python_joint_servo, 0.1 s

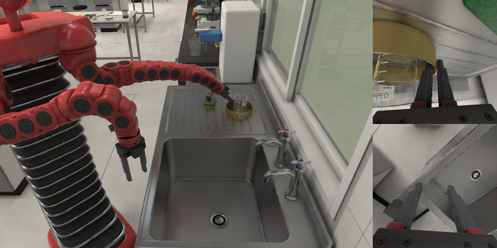R joints 24 36 -33 5 21 -38 51, 580 94 1098, -1 2 -100, 3 100 2, 48. L joints 90 29 -12 -4 -12 -11 16, 332 911 933, 17 65 -74, -96 26 1, 7. Torso joints 716. Camera 1174 -209 1732, -61 55 -57, 68 73 -3
right.servo_j([0.422, 0.637, -0.573, 0.080, 0.365, -0.665, 0.891])
right.gripper.move(0.048)
left.servo_j([1.577, 0.514, -0.211, -0.064, -0.213, -0.190, 0.278])
left.gripper.move(0.007)
torso.move(0.716)

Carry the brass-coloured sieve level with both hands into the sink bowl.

right.servo_j([0.309, 0.616, -0.572, 0.079, 0.319, -0.644, 1.023])
right.gripper.move(0.024)
left.servo_j([1.748, 0.502, -0.292, -0.048, -0.018, -0.196, -0.041])
left.gripper.move(0.000)
